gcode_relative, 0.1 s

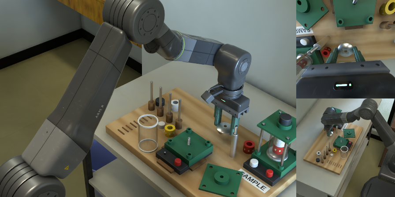R 669 -38 84, 0 0 -100, 0 100 0, 49. Base. Camera -182 -663 946, 53 60 -59, 75 -66 0

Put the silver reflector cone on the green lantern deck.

G91 G1 X-23.3 Y5.9 Z8.3 A0.0 B0.0 C0.0 S44.0
